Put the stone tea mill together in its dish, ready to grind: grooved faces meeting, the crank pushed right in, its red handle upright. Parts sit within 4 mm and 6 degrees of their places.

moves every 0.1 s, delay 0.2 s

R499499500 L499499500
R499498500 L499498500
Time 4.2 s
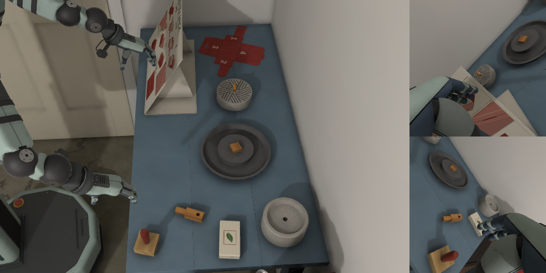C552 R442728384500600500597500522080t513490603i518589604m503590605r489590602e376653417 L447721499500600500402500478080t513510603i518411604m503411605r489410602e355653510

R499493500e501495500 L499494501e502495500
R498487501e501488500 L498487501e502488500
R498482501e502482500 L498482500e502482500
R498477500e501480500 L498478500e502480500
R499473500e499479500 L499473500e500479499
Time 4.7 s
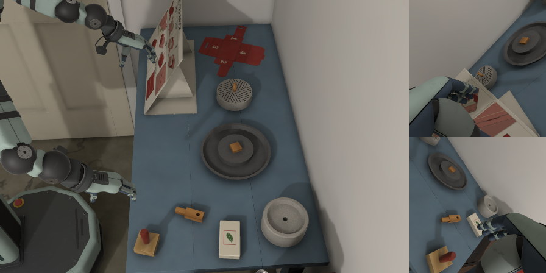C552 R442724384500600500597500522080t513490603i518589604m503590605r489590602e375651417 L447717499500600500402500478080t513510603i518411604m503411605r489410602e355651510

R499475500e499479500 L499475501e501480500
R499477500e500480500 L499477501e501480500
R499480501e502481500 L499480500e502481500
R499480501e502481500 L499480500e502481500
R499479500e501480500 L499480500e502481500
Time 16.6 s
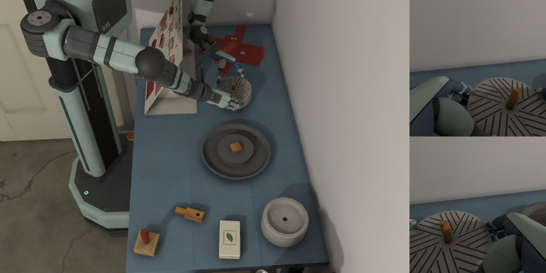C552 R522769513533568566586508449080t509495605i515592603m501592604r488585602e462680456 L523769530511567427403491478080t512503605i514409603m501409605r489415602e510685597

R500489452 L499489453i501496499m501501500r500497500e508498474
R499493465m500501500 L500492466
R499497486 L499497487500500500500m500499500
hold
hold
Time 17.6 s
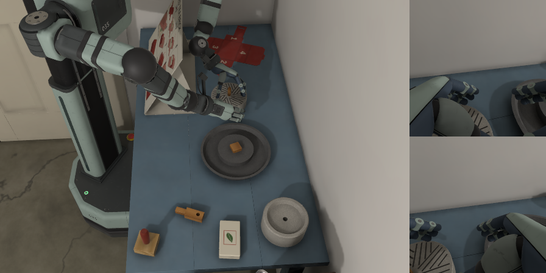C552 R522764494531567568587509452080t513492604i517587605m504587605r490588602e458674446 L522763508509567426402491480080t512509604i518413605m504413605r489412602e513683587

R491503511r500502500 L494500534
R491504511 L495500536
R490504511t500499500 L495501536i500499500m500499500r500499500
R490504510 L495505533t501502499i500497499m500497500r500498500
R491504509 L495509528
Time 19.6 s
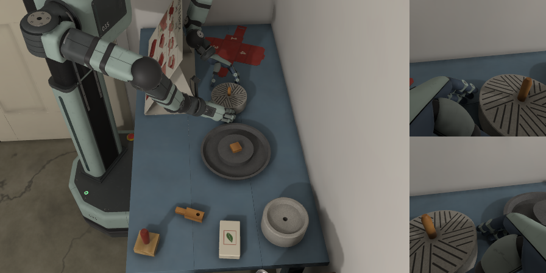C552 R516779506531567568587509452080t513490603i517586605m504589605r490590602e460687453 L519778535508567426402492481080t513510603i518411604m504410605r489411602e508694598

R501500522r498497501 L495499478t500501500m500501500
R501500519t505501501i502496502 L496500480i503506503
Rt506504502i504493503m501498501r498497501 L497499484t502502500i506510505m501505501
R500497514503498501500t505511504i504490504m502495501r499494500 L497496486i508514506m502507501
R499493514r499495500 L497492487t502498501i507513506m503505502r500501500e501495501
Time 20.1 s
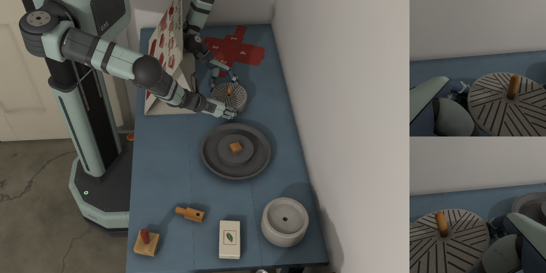C552 R517779510533568566586507450080t507488602i513595601m502591604r490589602e461689457 L518779531512568427403492477080t511509604i512403600m501407604r489413602e508696593

R499490514 L496489488t501492503i506512506m503506502r500503500
R499487513 L495487488
R498485513 L494486488i506512505
R498485513 L495486488m503506502
hold
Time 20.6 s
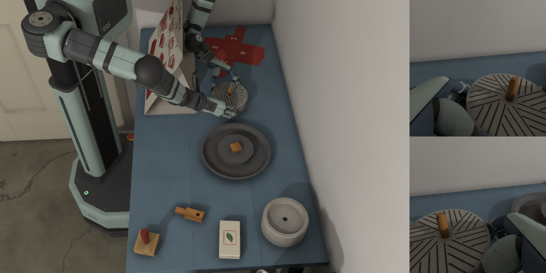C552 R517778510532568566586508449080t506489602i512595601m501592604r489584602e461687456 L519777530511568428403491477080t510509604i511403600m500407604r489415602e509694595

hold
L496495489
Lt503494502i506511505m503506501
R499492513 L495493488t503497501i506510505m503505501
R499486511 L495488487t503498501i507509505
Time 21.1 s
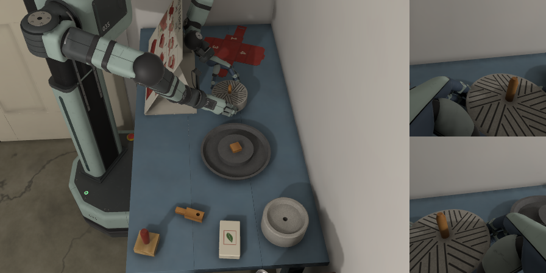C552 R517775510532568566586508449080t506489602i511595601m501592604r489584602e461685455 L518775530511568428403491477080t510509604i511403600m500407604r489415602e509693596

R500480509 L496481486i507509505
R500477504502498499500 L497478483498505499500
R499477499502500499500 L498478478498507499500t503497501i507510505
R499479488502503499500 L500480468498511499500t503493502i507512506m503507502
R499482477502506499500 L502482459498513499500
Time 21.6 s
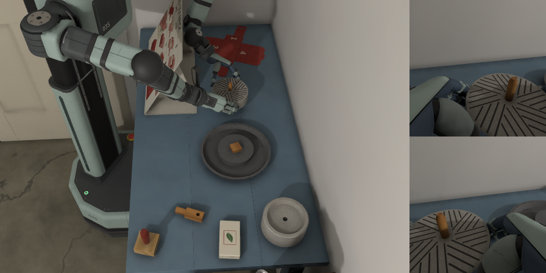C552 R517769508533568565585508448080t506489602i512595601m501592604r489584602e460679452 L519769528510568427403491478080t510509603i511403600m500406604r489415602e510687597

R500486472502508499500 L503485453498514499500
R500488471502509499500 L503487451498515500500
R500488471502509499500 L503488451498515500500
R501488471501509499500 L502489451498515500500t503495502m503506502
R502490471501509499500 L501490451499515500500t503496501i506511505
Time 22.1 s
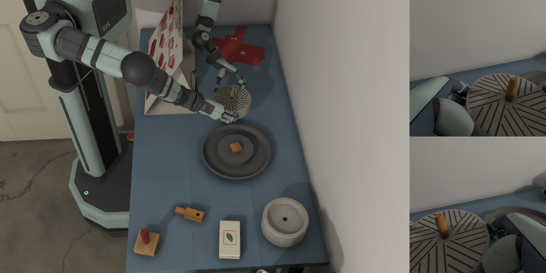C552 R517764490544568559575509434080t506490602i512595601m501591604r489584602e456673441 L522763509496568426400491497080t510508604i511403600m500406604r489415602e514678586

R502491471501509498500 L501490451499514499500e503495469
R502491470501509498500 L501490450498514500500t503493502i506512505
R503491470502509498500 L500492450498515500500
R504492471501509498500 L500492451498515500500
R504493473501509499500 L499493454498514500500t503493502
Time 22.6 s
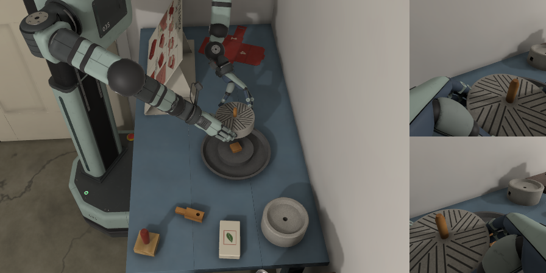C552 R516763471554568550562509422080t506490603i512595601m501591604r489584602e451672434 L525761489483568428402491515080t509509603i511404601m500407605r489415602e515675574

R505494480501507498500 L497495462499511500500
R505495488501504498500 L495496471499509500500
R505494497 L493496482498507500500
R505493505500499498500 Lt504493502
Lt504495502i506509505
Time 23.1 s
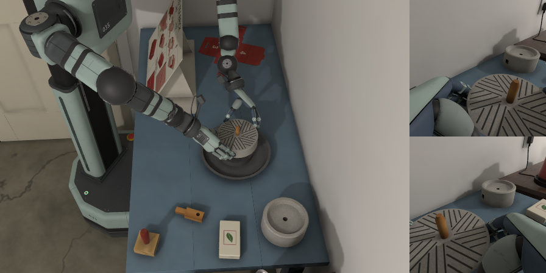C552 R517763455561568541548509413080t506490603i512594601m501591604r489584602e446672428 L528762471471568433406491532080t509509603i511404601m500408605r489415602e514676561

Lt504497501
L491495494t504498501i506508504m503504501
R504497509501499501500 L490499495498503503500
R503501510501499502500 L489504496498503504500
R504502510501498501500 L490506496498503503500
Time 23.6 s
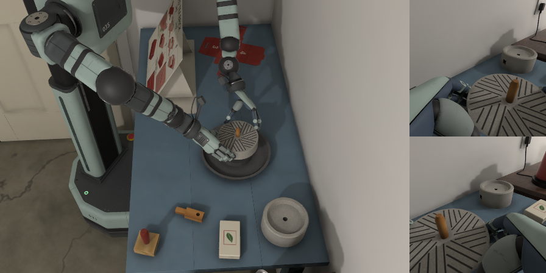C552 R517763454562568540547509412080t506490603i512594601m502591604r489584602e446672428 L528762470470568433406491533080t509509603i512403600m500407605r489415602e514677560

R505503510 L491505495
R505503509 L491504493t503497501i505510505
R504503508 L490504493
R504506508 L490507493
R505508509 L490510493i505510505
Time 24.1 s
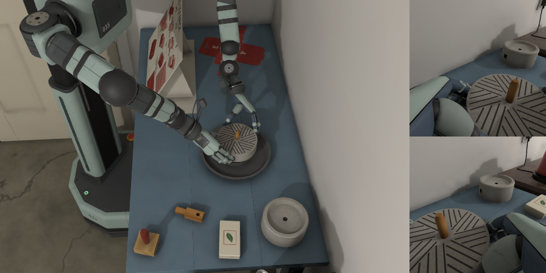C552 R516767455560570540546510412080t506490603i512594601m502591604r489584602e447675429 L528766471468567433406488532080t510510603i512403600m500407604r489415602e514680559

R505508509 L490509493t502497501
Lm502505501
Lt501497501i503510504
R505503509 Lt501497501
R505502509 Li502509504
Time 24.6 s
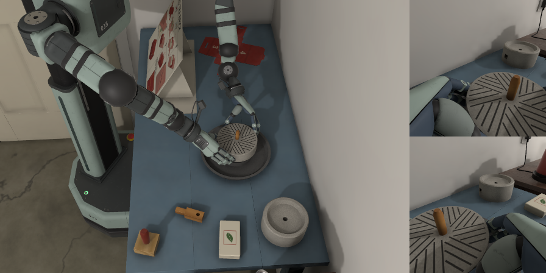C552 R516769455561569539546509412080t509489602i515595602m503591604r489584602e448677430 L528768471470566431406490532080t512511603i515402600m502406604r489415602e513683558

R505497509 L489499494
R505493509502497500500 L488494494500503503500
R506493507502492500500 L486494494500498502500t501497501
R506493505502486500500 L484495495499492502500m502504501
R507494504502483499500 L483495494499488502500
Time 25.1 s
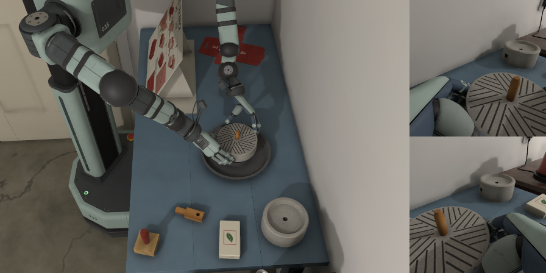C552 R517768454558570542550510414080t507489602i513595601m502591604r489584602e447675430 L528767471471567431405489529080t510512603i514403600m501407604r489415602e513681559

R508494504502481498500 L483496494499487501500
R508494505502481499500 L484497493499487501500
R508494505501481499500 L485497492498487501500
R508494507501481499500 L486497492498486500500
R508495508502480499500 L486496492499486500500
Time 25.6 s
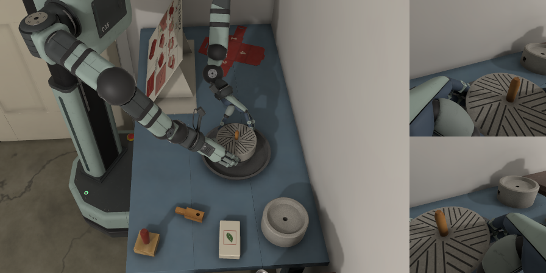C552 R518768452543570557572511432080t506489602i513595601m502591604r489584602e446673428 L524767471492566426401488500080t510512602i514403600m501407604r489415602e513684556

R507495509502480499500 L487496491499486501500
R507495510502480499500 L487496491498486500500e491528492
R507495511502480499500 L488496490498486500500e489532492
R506495512502481499500 L489497490499487500500e486532489
R504498513502485499500 L491498491499490500500e487524488
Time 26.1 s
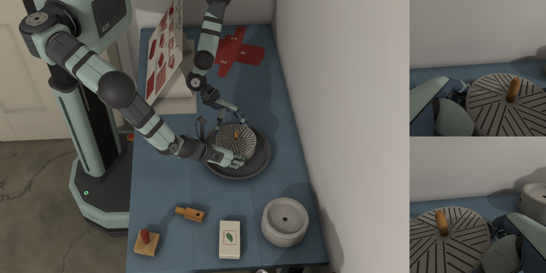C552 R520768450523570567590511457080t506490602i512595601m501592604r489584602e446676429 L521767469515566427405488470080t510512602i513403600m501407604r489415602e509697554

R502500514502489499500 L493501492499494500500
R501504515502492500500 L495504493
R500508515 L496506494
R499510515 L497509493
R499507513 L497506492
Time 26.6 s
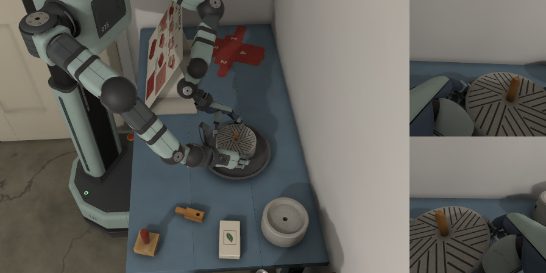C552 R522769449515570570595510470080t506491603i513596601m502593604r489584602e447681430 L519769469525567430410489457080t510512602i514403600m502406604r489415602e505706552

R497508514 L496508492
R498511514 L496511492
R498511514
R498509515 L497505492
hold
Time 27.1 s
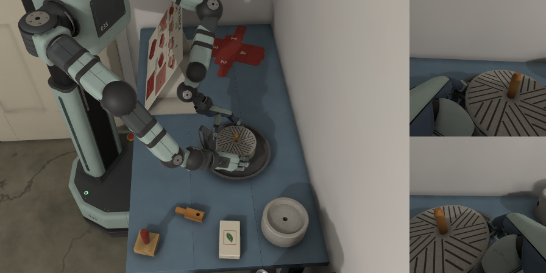C552 R522772449515570570595509470080t509489603i515596601m503592604r489584602e447686430 L519773469526566430410490457080t511513602i516402600m503405603r489415602e504705550

hold
R498506506t502505502i501495503m500497501 L497499499501504508500t501498501i501505502m500503501
R499505497t501500500i500501500m500500501 L498494507503506514500t500499500i500499500m500501500
R499502489t499499500m500501500r500501500 L500490512505506514500t500501500i499499500m500499500r500499500
R500494484i499501499 L503485515505505512500t500502499i499498499m500499500r500498500
R498486485501500499500t500499500i500499501m500500499r500502500 L509480513503503507500t500503499i500502501m500501501r500495500
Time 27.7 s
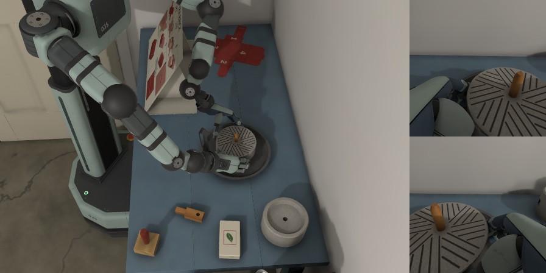C552 R522774448513569571595511472080t510490603i516595602m503591605r489584602e446689431 L519772470517570431410482459080t512512603i517403601m503407604r489415602e505706554

R497480489t502500500i502496502m500499500r500505500 L514476507501501503500t501499500i501505503m500503501r500495500
R498475493501500498500t503501501i502495503m500498501r500505500 L515475500t501498501i501507503m500504501
R499472494501500498500 L514476495t501497501i501505502
R499470491501500499500i501497502 L511475486i501503502
R499470487501500499500 L507476478
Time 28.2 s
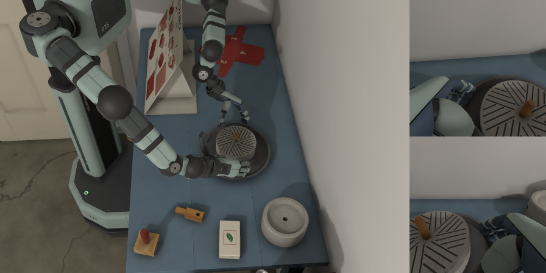C552 R522766441514568572596510472080t511489603i516593603m503591604r489589602e444685427 L525762475506574434411473462080t512513602i517407602m503408605r489410602e508702560

R499472484t501500500 L505477475
R500476484 L506481479500501499500i500501500m500501500
R505487492500504500500 L510491490499504498500
R511498501500509500500 L516501501498507496500
R519506507500515500500 L526508509497513493500
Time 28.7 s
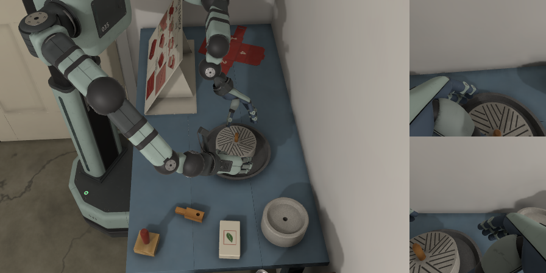C552 R522752434515567573596509472080t512489603i517589604m503590605r489590602e441675423 L530750464506575434411474463080t512511603i517412605m503410605r489410602e508695550

R524509509500519500500 L535511512496517491500
R525510509499520500500 L538512512494519491500
R524510508499520500500 L535511510494519491500
R518507506500516500500 L527508509495515492500
R511505503500511500500 L518505507496510495500
